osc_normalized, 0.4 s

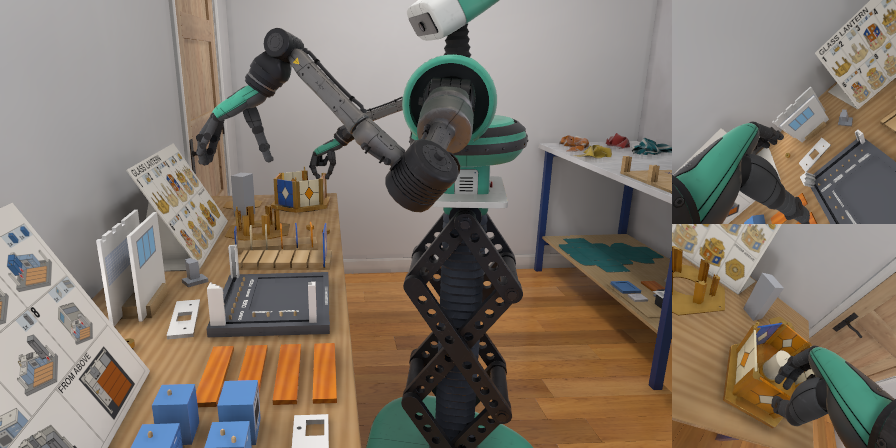R 471 -442 110, 8 0 -100, 99 12 8, 17, tips 15 30 124, 24 63 125, 6 62 126, -10 40 66, -21 39 59. L 398 447 337, -1 0 -100, -99 -14 1, 96, tips 15 12 123, 21 -106 124, 4 -106 125, -13 -107 122, -28 -104 102. Base. Camera -20 1393 513, 23 -93 -30, -97 -23 -2

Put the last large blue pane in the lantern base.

[-0.017, 0.060, 0.389, -0.002, -0.004, 0.098, 0.65, 0.000, 0.000, 0.000, 0.000, 0.000, 0.000, 0.000, 0.000, 0.000, 0.000, 0.000, 0.000, 0.000, 0.000, 0.000, 0.000, 0.000, 0.000, 0.000, 0.000, 0.000, -1.00, 0.000, 0.000, 0.000, 0.000, 0.000, 0.000, 0.000, 0.000, 0.000, 0.000, 0.000, 0.000, 0.000, 0.000, 0.000, 0.000, 0.000, 0.000]
